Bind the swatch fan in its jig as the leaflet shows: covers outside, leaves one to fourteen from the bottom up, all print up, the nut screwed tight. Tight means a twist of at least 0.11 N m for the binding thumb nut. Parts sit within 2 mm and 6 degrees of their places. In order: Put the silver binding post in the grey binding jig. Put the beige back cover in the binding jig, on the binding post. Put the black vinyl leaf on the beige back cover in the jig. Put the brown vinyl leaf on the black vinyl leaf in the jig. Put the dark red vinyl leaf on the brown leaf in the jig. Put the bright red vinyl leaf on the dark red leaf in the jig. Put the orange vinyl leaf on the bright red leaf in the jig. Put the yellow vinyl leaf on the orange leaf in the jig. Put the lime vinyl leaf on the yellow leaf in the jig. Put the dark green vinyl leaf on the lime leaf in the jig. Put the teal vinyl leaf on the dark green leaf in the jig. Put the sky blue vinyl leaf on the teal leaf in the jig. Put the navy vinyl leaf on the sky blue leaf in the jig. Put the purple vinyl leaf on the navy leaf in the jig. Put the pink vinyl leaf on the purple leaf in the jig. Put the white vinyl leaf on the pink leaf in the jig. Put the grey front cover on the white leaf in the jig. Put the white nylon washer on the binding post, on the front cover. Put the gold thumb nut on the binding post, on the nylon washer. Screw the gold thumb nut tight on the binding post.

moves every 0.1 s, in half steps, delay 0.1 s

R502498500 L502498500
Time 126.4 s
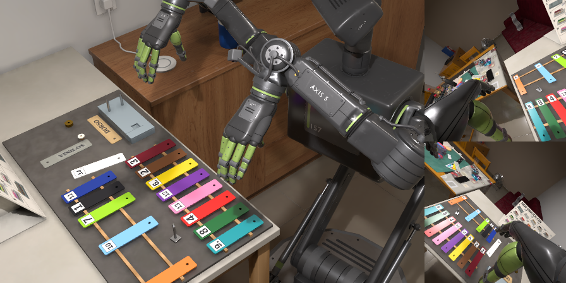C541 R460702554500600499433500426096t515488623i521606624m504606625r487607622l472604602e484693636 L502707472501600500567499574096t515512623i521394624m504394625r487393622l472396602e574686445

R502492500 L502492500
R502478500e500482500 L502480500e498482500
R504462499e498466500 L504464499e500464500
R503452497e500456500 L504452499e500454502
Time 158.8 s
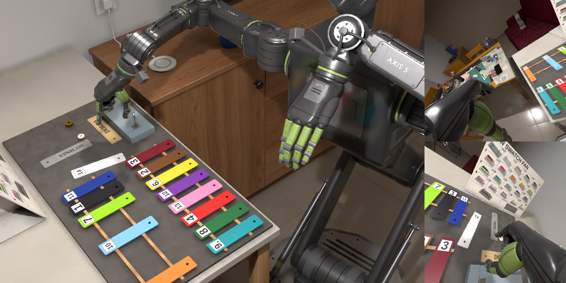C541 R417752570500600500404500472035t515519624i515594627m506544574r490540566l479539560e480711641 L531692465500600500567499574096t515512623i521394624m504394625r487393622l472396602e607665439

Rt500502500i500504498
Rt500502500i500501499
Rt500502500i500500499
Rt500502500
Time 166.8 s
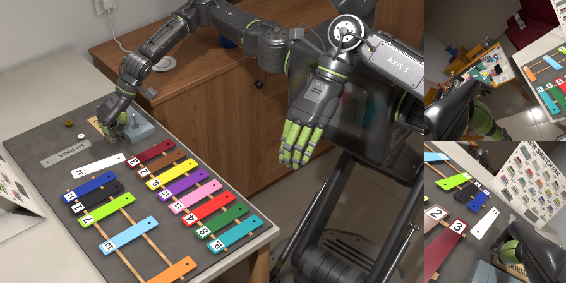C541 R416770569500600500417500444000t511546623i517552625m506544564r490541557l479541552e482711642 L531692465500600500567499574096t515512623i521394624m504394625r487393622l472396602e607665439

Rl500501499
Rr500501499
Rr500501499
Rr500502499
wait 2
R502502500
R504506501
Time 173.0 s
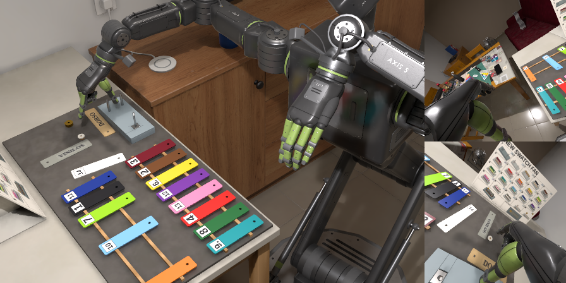C541 R402755585500600500418500443070t515488623i515604624m506544574r490540566l479539559e483711643 L531692465500600500567499574096t515512623i521394624m504394625r487393622l472396602e607666439

hold
R495500512t500511501i500488501
R486504528500502498500
R476510551t500513500i500488499e500508500 Le498500499
R468512568t500510496i500490490
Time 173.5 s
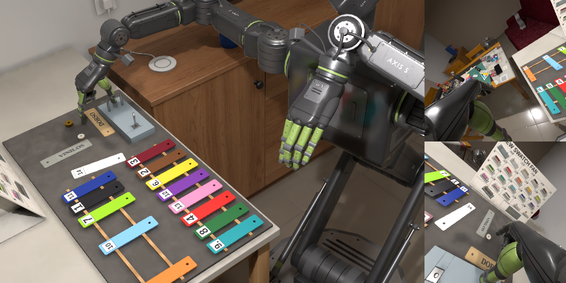C541 R400756590501600500417500444055t515498624i515592626m506544574r490540566l479539559e483711643 L531692465500600500567499574096t515512623i521394624m504394625r487393622l472396602e607666439

R462516580t500512489i501488483
R461522582502502500500t501513483i501490484
R469532566t501512494i500496501r500500499
R479542549t499501497i500499497r500501500
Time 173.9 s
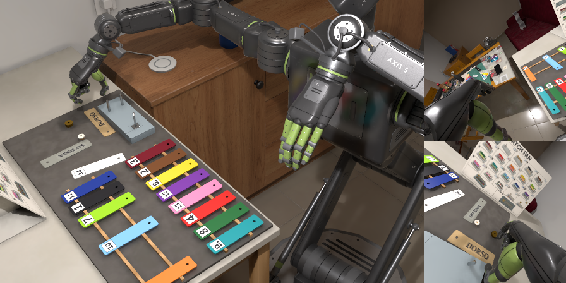C541 R391760607501600500417501445032t516514612i516578609m506544574r490540566l479539559e481712642 L531692465500600500567499574096t515512623i521394624m504394625r487393622l472396602e607666439

R490540525t499501499i500498498
R498530507t500507496i502490493m500500498r500500498l500500498
R500516500t500500496i500501498m500500501r500499500l501500500
Rt501499497m500500501
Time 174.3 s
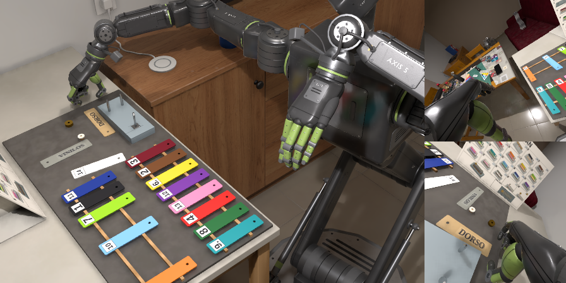C541 R389768612501600500417501445028t515517610i516575608m506544574r490541566l479539559e480712641 L531692465500600500567499574096t515512623i521394624m504394625r487393622l472396602e607666439

Rt500496498r500500501l500500501
hold
hold
hold
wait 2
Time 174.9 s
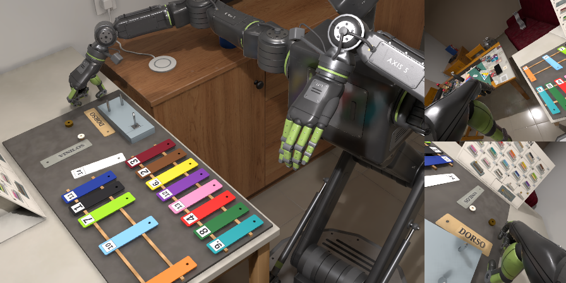C541 R389769612501600500416501445030t516516607i516578607m506544574r490540566l478539559e480712641 L531692465500600500567499574096t515512623i521394624m504394625r487393622l472396602e607666439

R501510496500500502500
R500522492
R499530490
R500534492
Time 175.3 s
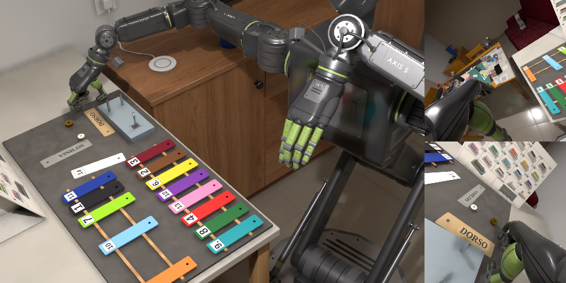C541 R388774611500600500416500445030t516516607i516578607m506544574r490540566l478539559e479712640 L531692465500600500567499574096t515512623i521394624m504394625r487393622l472396602e607666439

R501526496
R501512498
R502502500
hold
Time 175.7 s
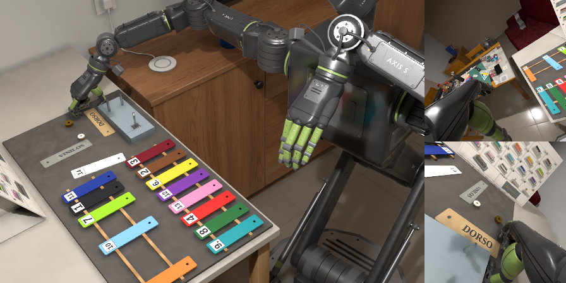C541 R388778610500600500416500445030t516516607i516578607m506544574r490540566l478539559e478712640 L531692465500600500567499574096t515512623i521394624m504394625r487393622l472396602e607666439

hold
R501500498
R501502498
Ri500501501
R504504499
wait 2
Rt501504500i501496501
Rt501504499
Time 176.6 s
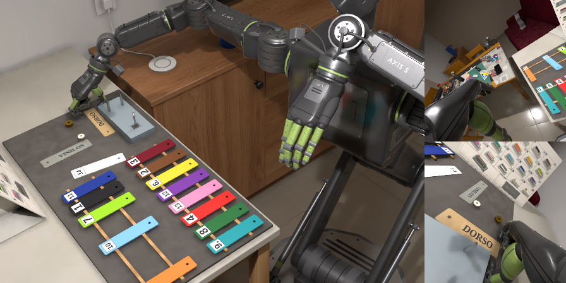C541 R388778610500600500416500445030t516516607i516578607m506544574r490540566l478539559e478712640 L532692465500600500567499574096t515512623i521394624m504394625r487393622l472396602e607666439

Ri501495500
R504504499t501504499i501495500
hold
Rt500503500i500496501
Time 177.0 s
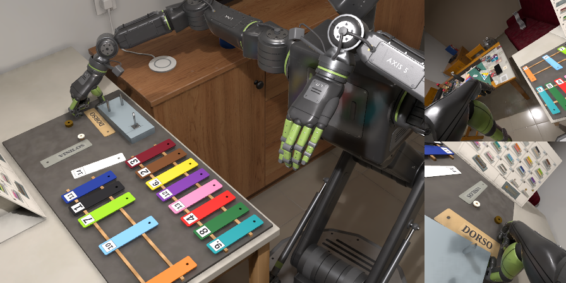C541 R388778610499600500416499445023t517521606i517575607m506544574r490540566l478539559e478712640 L531692465501600500567499574096t515512623i521394624m504394625r487393622l472396602e607666439

Ri500496501
Ri500496501
Rt500501500i500495500
Rt501503500i500501500
Ri500501500
hold
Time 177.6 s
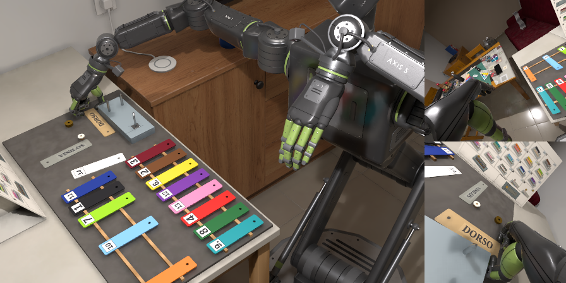C541 R388778610499600500416499445019t517524606i517572607m506544574r490540566l478539559e478712640 L531692465500600500567499574096t515512623i521394624m504394625r487393622l472396602e607666439

Rt500502500
Rt500502500i500501501
Rt500498500
Rt500500499i500498500m500500499
Rt500502499i501495500m500500497r500500497l501500498
Rt500505498i501494499
Rm500500497r500500497l501501497
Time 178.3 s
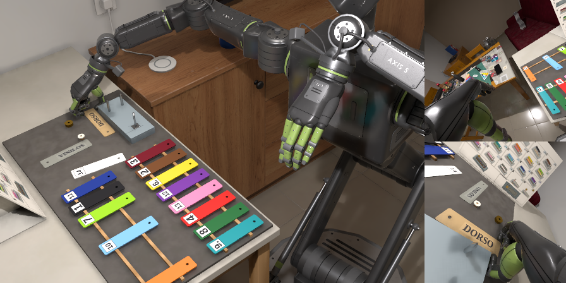C541 R388778610500600500416500445018t517526606i517573606m506544573r490540564l479539558e478712640 L531692465500600500567499574096t515512623i521394624m504394625r487393622l472396602e607666439

Rt500505499m500500497r500500497l501500497
Rm500500497r500500497
Rm500500497r500500497l500500498
Rm500500497r500500497l500500498
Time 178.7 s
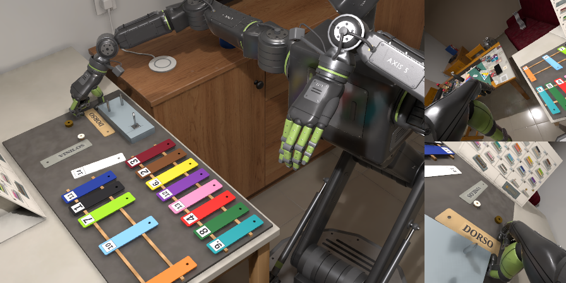C541 R388778610500600500416500445017t517526606i517573607m506544569r490540561l479539555e478712640 L531692465500600500567499574096t515512623i521394624m504394625r487393622l472396602e607666439

hold
Rm500500497r500501498l500501498
hold
Rm500500497r500501498l500501498
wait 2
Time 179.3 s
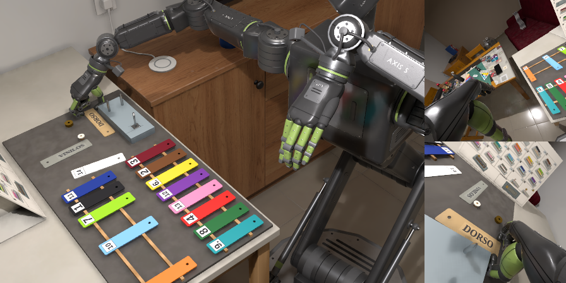C541 R388778610500600500416500445017t517526606i517573607m506544563r491541557l479541551e478712640 L531692465500600500567499574096t515512623i521394624m504394625r487393622l472396602e607666439

Rm500501499r499501499l500501499
hold
hold
Rr500502500
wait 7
Rt500502499i500497499
Rt500501500i500499500
Rt500498500i500502500
Rt500495500i500504500
Rt497492501i499507503m500499503r500499502l500499501
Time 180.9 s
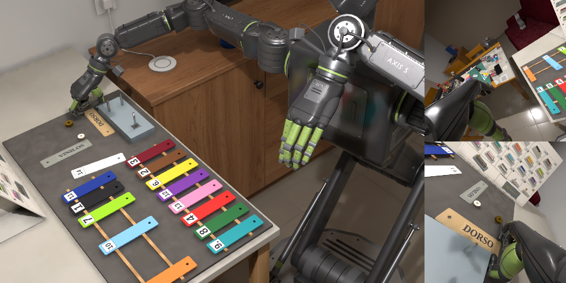C541 R388778610500600500416500445019t517525606i517573606m506545563r490543556l478542551e478712640 L531692465500600500567499574096t515512623i521394624m504394625r487393622l472396602e607666439

Rt496490502i498508505m500499507r500500504l500498505
Rt497490501i498509505m500498507r500499504l500499504
Rt500493500i498509505m500499507l501498504
Rt502499499i498510504m500500505r500497504l501499504
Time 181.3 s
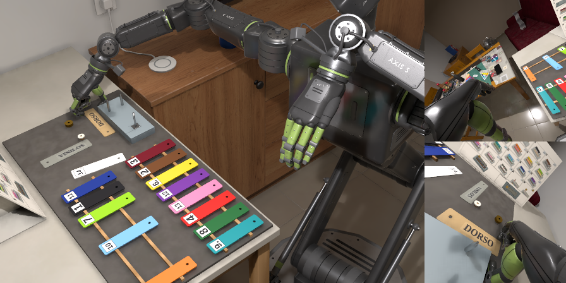C541 R389777610499600500416499445030t514514608i516576608m506543570r490542560l478540555e479712640 L532692465500600500567500574096t515512623i521394624m504394625r487393622l472396602e607666439

Rt502502499i498511504r500498504l501499504
Ri497512504m500501502r500499504l500501503
Rt500501500i497512504r500500502l500500502
Ri497513504r500500502l500500501
Ri497513503
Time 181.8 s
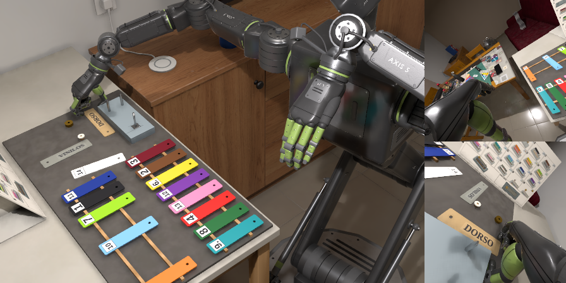C541 R389777610499600499416499445029t516516607i516577609m506544574r490540566l479539560e479712640 L532692466500600500567500574096t515512623i521394624m504394625r487393622l472396602e607665439

R498506499i497514503
R498502499i497514503
R497492497i497513503
R497482497i498510502
R500474498i499504500
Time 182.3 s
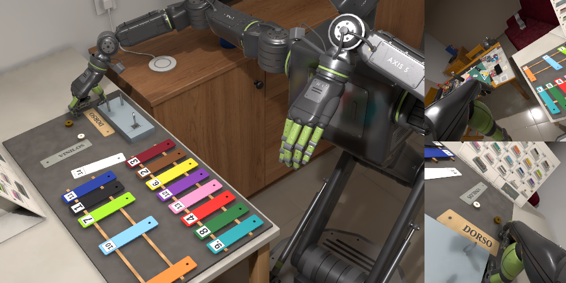C541 R388776610500600500417499445036t516516607i514589612m506544574r490540566l479539560e479712640 L531692466500600500567499574096t515512623i521394624m504394625r487393622l472396602e607666439

R503466497i501491496
R504468499i502488496
R504478499i502489496
R502488500
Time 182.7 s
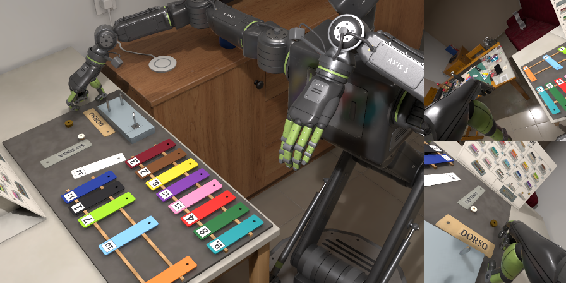C541 R388770610500600500416500445031t516516607i516580608m506544574r490540566l479539560e480712641 L532692465500600500567499575096t515512623i521394624m504394625r487393622l472396602e607666439

hold
hold
R501496498
hold
hold
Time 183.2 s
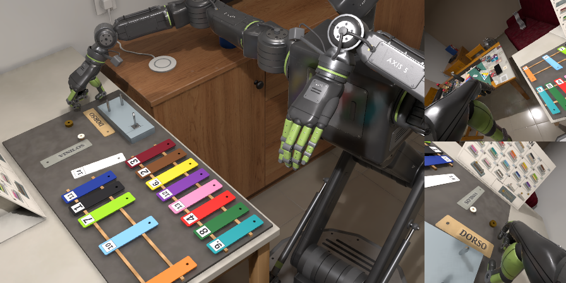C541 R388770610500600500416500445030t516516607i516578608m506544574r490540566l479539560e480712641 L531692465501600500567499574096t515512623i521394624m504394625r487393622l472396602e607666439

hold
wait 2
R500510498500498500500
R497522497500496500500
R497530497
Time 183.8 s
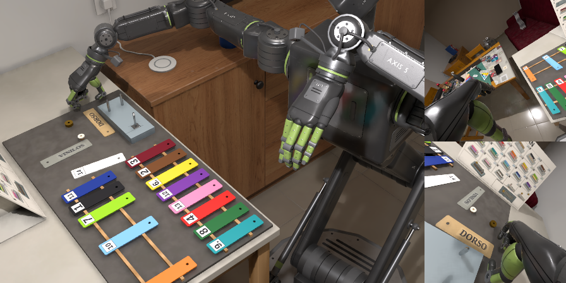C541 R388771610500600500417500444030t516516607i516578608m506544574r490540566l479539560e479712640 L531692465500600500567499574096t515512623i521394624m504394625r487393622l472396602e607666439

R500532498
R502522500
R502510500
R502504500
